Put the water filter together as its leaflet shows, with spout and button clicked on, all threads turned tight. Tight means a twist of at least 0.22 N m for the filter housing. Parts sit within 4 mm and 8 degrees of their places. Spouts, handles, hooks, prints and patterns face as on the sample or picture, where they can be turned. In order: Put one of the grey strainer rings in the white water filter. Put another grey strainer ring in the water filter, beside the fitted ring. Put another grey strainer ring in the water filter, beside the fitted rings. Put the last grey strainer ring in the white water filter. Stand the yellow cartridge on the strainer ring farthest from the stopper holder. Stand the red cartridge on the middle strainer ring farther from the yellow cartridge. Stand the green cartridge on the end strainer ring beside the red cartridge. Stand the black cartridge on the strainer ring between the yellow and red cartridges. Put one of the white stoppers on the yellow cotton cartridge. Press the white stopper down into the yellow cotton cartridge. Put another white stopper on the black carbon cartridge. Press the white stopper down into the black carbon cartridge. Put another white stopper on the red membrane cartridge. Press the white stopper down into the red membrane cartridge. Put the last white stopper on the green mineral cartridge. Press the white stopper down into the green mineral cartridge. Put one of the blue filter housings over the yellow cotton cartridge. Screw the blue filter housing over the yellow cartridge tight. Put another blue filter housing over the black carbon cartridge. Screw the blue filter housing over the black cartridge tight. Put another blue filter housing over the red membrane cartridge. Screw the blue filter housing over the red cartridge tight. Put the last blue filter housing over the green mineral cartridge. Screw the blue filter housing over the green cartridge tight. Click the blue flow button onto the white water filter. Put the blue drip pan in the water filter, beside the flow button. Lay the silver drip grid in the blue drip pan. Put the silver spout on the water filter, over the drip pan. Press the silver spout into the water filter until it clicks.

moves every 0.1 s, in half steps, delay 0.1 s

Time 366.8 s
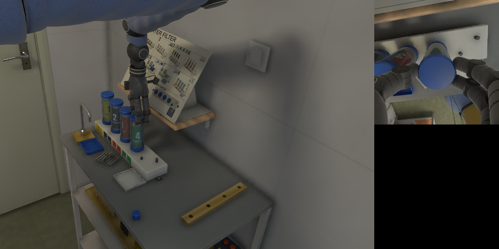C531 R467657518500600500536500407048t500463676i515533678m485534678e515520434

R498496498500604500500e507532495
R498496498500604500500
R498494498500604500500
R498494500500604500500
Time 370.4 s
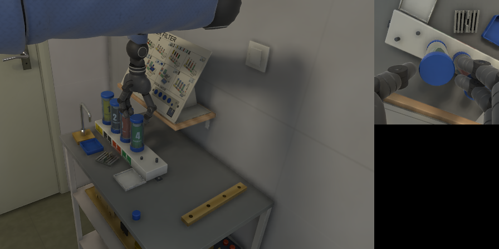C531 R467655518501600501409500541062t500457677i515541678m485541678e518529431

R496500497498396500500e488472514
R496496499500400498500
R496494499500408498500e493486507
R498494498500410500500
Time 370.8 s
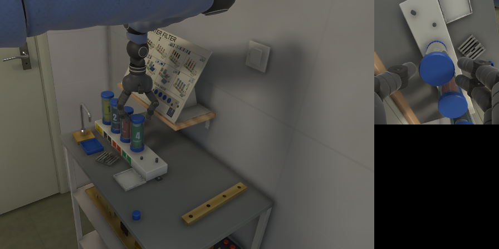C531 R467655518500600500405500468062t500457677i515541678m485541678e516522433

R499498496500406500500
R498496500500400500500
R496498499500398500500e484470516
R496496499500398498500
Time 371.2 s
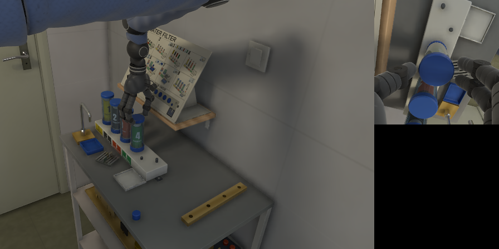C531 R467655518500600501448500415062t500457677i515541678m485541678e515518434

R496496499500396498500
R497500495500396500500
R498496498500396500500e480468515
R498496498500396500500
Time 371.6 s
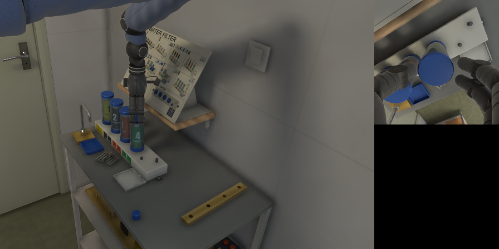C531 R467655518500600500520500402062t500457677i515541678m485541678e511510436

R498496500500396500500
R496496497500396500500e473466518
R496498499500404500500
R496504499500440500500e486492510
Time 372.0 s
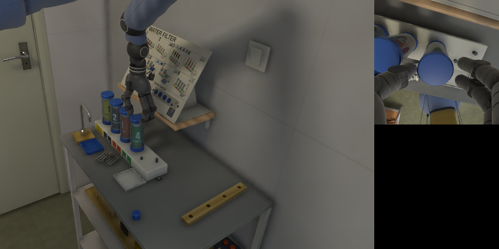C531 R467655518500600500582500443062t500457677i515541678m485541678e506502440

R498508500500476500500t500505500i500495500m500495500e504520501
R501510496e513532496
R498506498t500506500i500495500m500495500e513532496
Rt500501500i500495500m500495500e510532498
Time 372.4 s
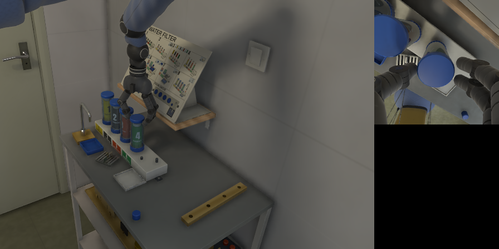C531 R467656518500600500595500468056t500460677i515538678m485538678e506502440

R498500498500502498500i500495500m500495500
Ri500495500m500495500e511524494
R498496500500502500500i500500499m500495500
R496498499500502500500t500505499i500497499m500497499e507520497
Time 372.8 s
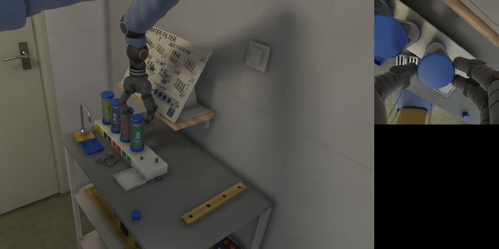C531 R467657518501600500595500467051t500459677i515534678m485533678e508506439

Rt500513497i500491498m500492498
Rt500520495i500485497m500487496
Rt500521494i500484496m500485496
Rt500521494m500485496
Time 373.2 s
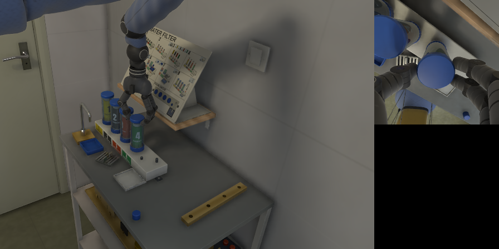C531 R467657518500600500594500467049t500461677i515533678m485532678e509508438

hold
hold
R496496499
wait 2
R496496499500542500500
R496496499500584500500
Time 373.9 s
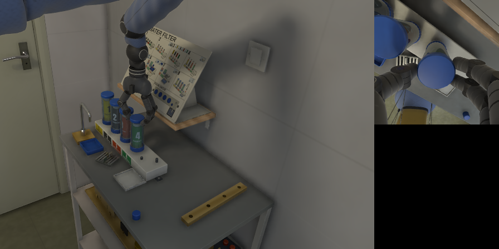C531 R467657518501600500593499464048t500462676i515533678m485532678e509508438

R498496500502602500500
R498496500502604500500
R498496500502604500500e514538490
R498496500500604502500
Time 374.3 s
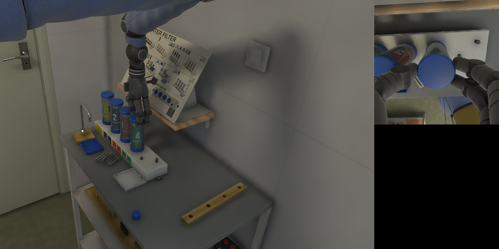C531 R467657518501600500546500411048t500462676i515533678m485532678e513516436

R498496500500604500500
R498494500502602500500
R498494500502602500500e512536490
R500494500502604500500
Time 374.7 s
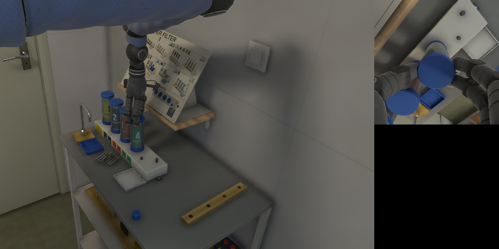C531 R467657518500600500472500404048t500462676i515533678m485532678e515524434

R498494500500604500500
R498494498500604500500e505534495
R498494498500604498500
R498494498502602498500
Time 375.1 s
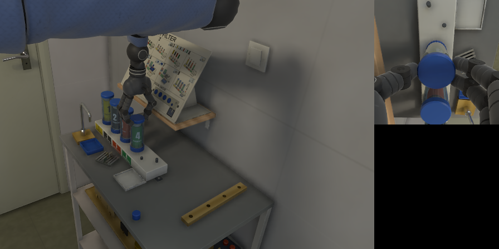C531 R467657518500600500414500449048t500462676i515533678m485532678e517530432

R498494498502602500500e505530493
R498494498500604500500
R498494498500604500500
R498494498500602498500
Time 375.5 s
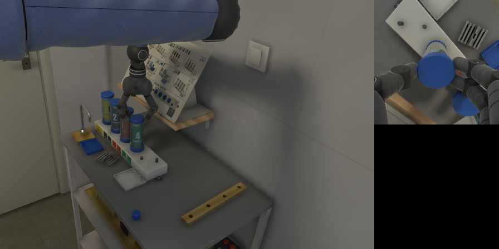C531 R467658518500600500402500521048t500462676i515533678m485532678e518537430

R498492498500602500500e501524494
R496492497500602500500e498522498
R496492497500604500500e498522498
R496492497500604500500
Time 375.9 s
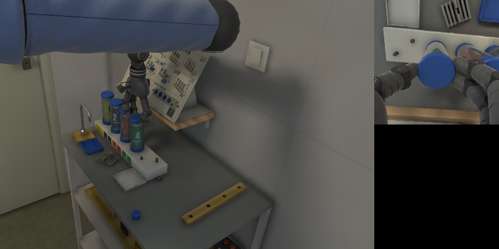C531 R467658518500600501443500582048t500462676i515533678m485532678e519542428

R496492497500602500500
R496492497500598500500
R494492499500598500500e496520499
R494492499500598500500e493518503
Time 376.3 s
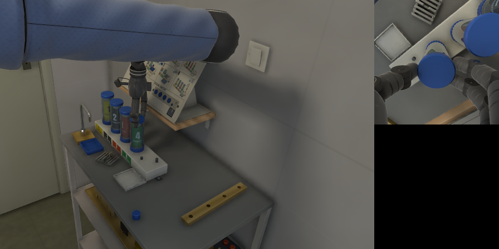C531 R467658518500600501513499599048t500462676i515533678m485532678e519548426

R494492499500580500500t500511498i500491498m500491498e493514505
R494490499500544500500t500501500i500499500m500499500e495500507
R494486501t500499500i500501500m500501500e497482510
R494480499500502500500t500498500i500502500m500502500e499470510
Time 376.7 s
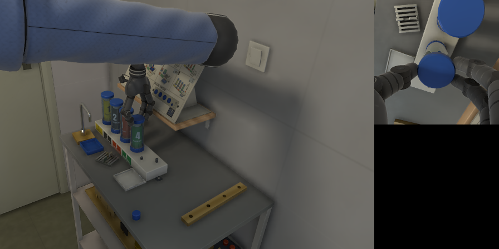C531 R467657518500600501556499583050t500461677i515534678m485534679e519550426

R496482499500482500500t500497500i500504500m500503500e499474508
R498490498500444500500t500495500i500507500m500507500e499480506
R498496498498414500500t500497500e497482508
R498498498500402500500t500499500
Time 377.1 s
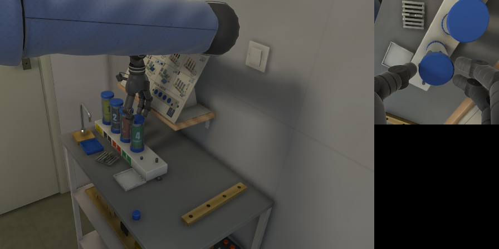C531 R467655518500600501533499594059t500457677i515539678m485539679e519544428

R498498500500400500500
R498498498500400498500e497476508
R496496499500402498500
R496494497500402500500
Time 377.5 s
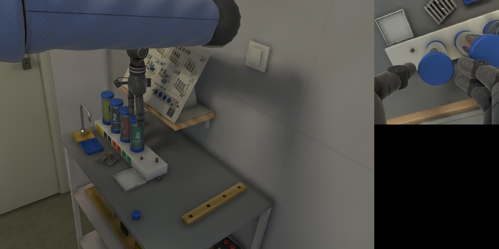C531 R467655518500600501462500592062t500457677i515541678m485542679e519539429

R496498497498400500500e495478507
R498496500500400500500
R498496500500398498500
R498498498500398498500e492470511
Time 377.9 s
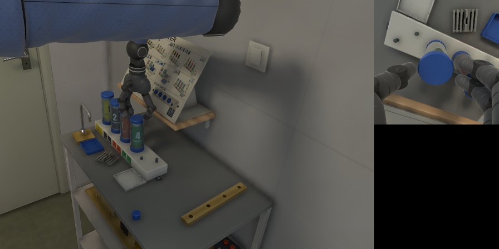C531 R467655518500600500410500544062t500457677i515541678m485542679e518534430

R496496497500398500500
R496496497500396500500
R496496499500396500500
R498498498500396498500e490468513
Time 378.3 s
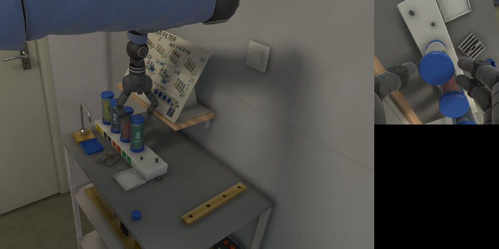C531 R467655518500600500405500470062t500457677i515541678m485542679e517527431

R498496500500400498500
R496496499500408500500e491486509
R496498497500410500500
R498496498500406500500
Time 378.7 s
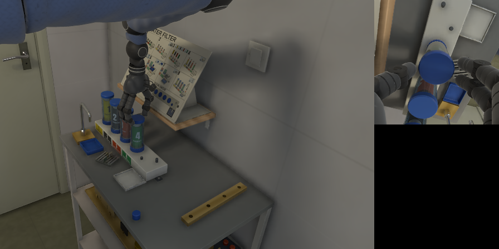C531 R467655518500600500447500415062t500457677i515541678m485542679e515521434

R498494500500400500500
R496498497500398498500
R496498497500396498500e484468514
R496496497500396500500
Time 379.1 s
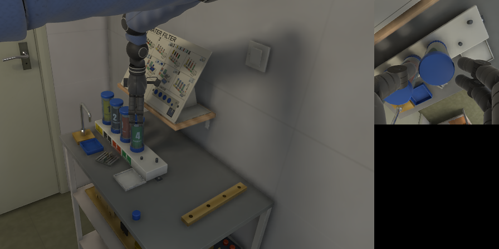C531 R467655518500600501517501401062t500457677i515541678m485542679e513516435

R498494500500398500500
R498496500500398500500e480468515
R498496498500396500500
R498498498500408500500
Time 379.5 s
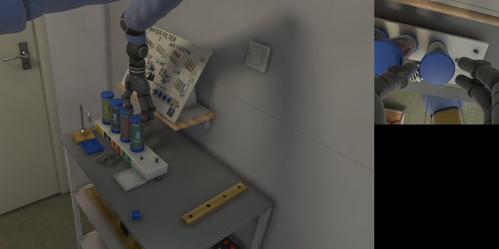C531 R467655518500600500580500440062t500457677i515541678m485542679e510508438

R496504497500446500500
R496510499500482500500t500505500i500495500m500494500e499524506
R498510498e508536499
R500506500t500505500i500495500e511534496
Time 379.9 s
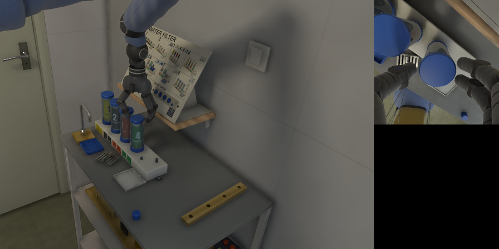C531 R467657518500600500595500470058t500459677i515539678m485539679e508505439

Rt500505500i500495500m500494500e511528494
Rt500501500i500495500m500494500
R496496497500502498500i500499500m500499500e504516499
Rt500507499i500496499m500495499
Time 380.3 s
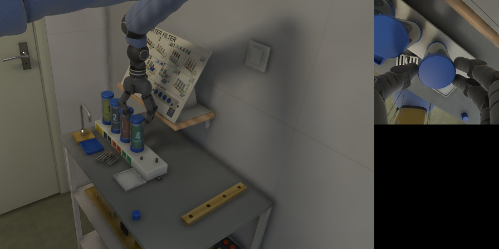C531 R467657518500600500595500469052t500461677i515535679m485535679e510510438

Rt500515496i500490497m500490497
Rt500522494i500484496m500484495
hold
Rt500521494i500484496m500484496
R498496500500514500500m500484496
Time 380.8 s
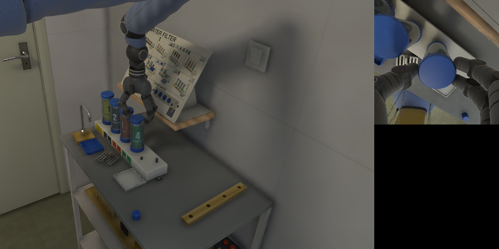C531 R467658518500600500595500469049t500463676i515535678m485534678e510511438

R498496500500552500500
R498496500500588500500
R498496498500602500500
R498496498500602500500e514536490
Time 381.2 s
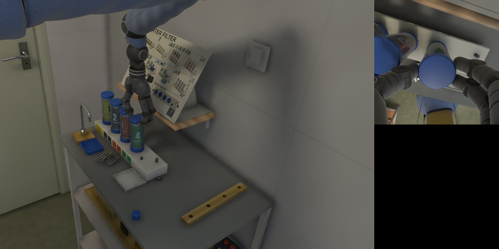C531 R467658518500600500573500432049t500463676i515534678m485534678e512515436

R498496500500602500500
R496496499500602500500
R496494497500602500500
R496494497500602500500
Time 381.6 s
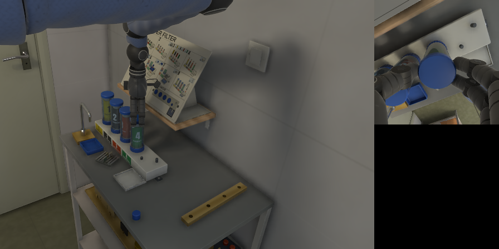C531 R467658518500600500507500400049t500463676i515534678m485534678e515523434

R496494497500602498500e505532491
R496494497500602498500
R496494497500602500500
R496494497500602500500e505532491
